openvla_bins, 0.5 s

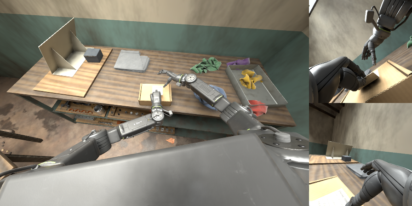R 50 -162 724, -71 31 63, -38 -92 3, 81, tips 13 -10 103, 18 89 104, 4 89 105, -11 90 103, -24 88 86. L 23 -56 693, 2 -25 97, 9 97 25, 0, tips 12 -33 104, 20 -42 105, 5 -44 105, -9 -36 47, -18 -35 43. Base. Head -9 60. Camera 1480, 0 -50 -87

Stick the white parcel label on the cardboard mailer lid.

109 142 144 128 128 128 255 128 128 128 128 128 128 128 128 128 128 128 128 128 128 128 128 128 128 128 128 128 0 128 128 128 128 128 128 128 128 128 128 128 128 128 128 128 128 128 128 128 128
